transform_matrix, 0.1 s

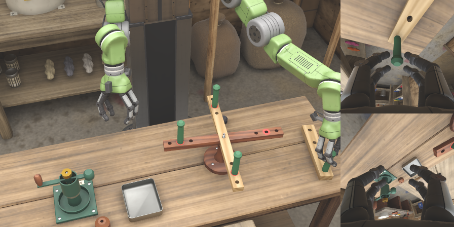R 423 -260 1002, 34 -6 -94, 58 80 16, 55, tips 19 -35 146, 18 36 147, -18 35 146, -18 -35 147. L 695 385 908, 35 11 -93, -29 96 0, 30, tips 18 23 147, 18 -24 147, -18 -23 147, -18 23 147. Base. Camera 1383 -349 2003, -67 18 -72, 26 97 0
right matrix: -0.743 0.579 0.337 0.423 0.598 0.800 -0.057 -0.260 -0.302 0.159 -0.940 1.002; gripper: 0.055; thumb: 0.019 -0.035 0.146; index: 0.018 0.036 0.147; middle: -0.018 0.035 0.146; ring: -0.018 -0.035 0.147
left matrix: -0.892 -0.286 0.350 0.695 -0.265 0.958 0.107 0.385 -0.366 0.003 -0.931 0.908; gripper: 0.030; thumb: 0.018 0.023 0.147; index: 0.018 -0.024 0.147; middle: -0.018 -0.023 0.147; ring: -0.018 0.023 0.147
base: 0.000 0.000 0.000

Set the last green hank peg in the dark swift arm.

right matrix: -0.743 0.579 0.337 0.423 0.598 0.800 -0.056 -0.260 -0.302 0.160 -0.940 1.002; thumb: 0.019 -0.036 0.146; middle: -0.018 0.036 0.146; ring: -0.018 -0.036 0.147
left matrix: -0.892 -0.286 0.350 0.695 -0.265 0.958 0.107 0.386 -0.366 0.003 -0.931 0.909; gripper: 0.011; thumb: 0.018 0.011 0.147; index: 0.018 -0.012 0.147; middle: -0.018 -0.012 0.147; ring: -0.018 0.012 0.147
